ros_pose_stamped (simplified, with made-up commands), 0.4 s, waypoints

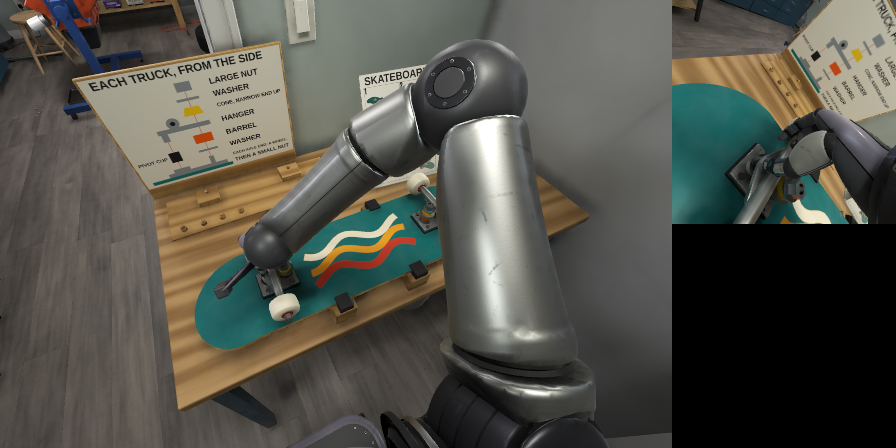R 462 -23 109, -2 1 -100, 99 14 -1, 19, tips 11 17 105, 13 61 106, 5 37 63, -9 34 55. Base. Head -25 52. Camera 112 -33 637, 56 -26 -78, -42 -91 0
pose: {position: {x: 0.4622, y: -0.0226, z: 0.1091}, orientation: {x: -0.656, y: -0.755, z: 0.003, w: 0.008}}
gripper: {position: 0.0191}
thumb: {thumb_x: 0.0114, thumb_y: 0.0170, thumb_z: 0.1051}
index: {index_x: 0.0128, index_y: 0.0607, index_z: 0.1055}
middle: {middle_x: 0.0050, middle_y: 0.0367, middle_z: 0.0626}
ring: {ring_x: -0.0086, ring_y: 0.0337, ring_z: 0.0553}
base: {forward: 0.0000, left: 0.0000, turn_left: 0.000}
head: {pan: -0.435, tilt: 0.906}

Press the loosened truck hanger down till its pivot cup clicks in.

pose: {position: {x: 0.4648, y: -0.0247, z: 0.1342}, orientation: {x: -0.656, y: -0.755, z: 0.000, w: 0.002}}
gripper: {position: 0.0129}
thumb: {thumb_x: 0.0149, thumb_y: 0.0219, thumb_z: 0.1047}
index: {index_x: 0.0133, index_y: 0.0611, index_z: 0.1056}
middle: {middle_x: 0.0050, middle_y: 0.0363, middle_z: 0.0622}
ring: {ring_x: -0.0082, ring_y: 0.0337, ring_z: 0.0548}
base: {forward: 0.0000, left: -0.0001, turn_left: 0.000}
